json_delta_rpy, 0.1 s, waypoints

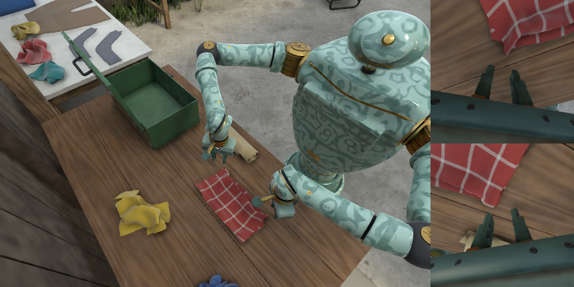R 476 -212 82, 0 0 -100, 57 -82 0, 30. L 458 64 78, -1 1 -100, -58 -82 0, 28. Base. Camera 789 175 863, -36 -47 -81, -78 63 -2

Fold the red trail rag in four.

{"right": {"position": {"x": 12.1, "y": 2.4, "z": 0.5}, "rotation": {"roll": -0.1, "pitch": -0.1, "yaw": 1.0}, "grip": 0.50}, "left": {"position": {"x": -0.7, "y": -5.0, "z": 0.7}, "rotation": {"roll": 0.0, "pitch": 0.0, "yaw": 2.0}, "grip": 0.51}, "base": {"forward": 0.1, "left": 0.6, "turn_left": 0.0}}
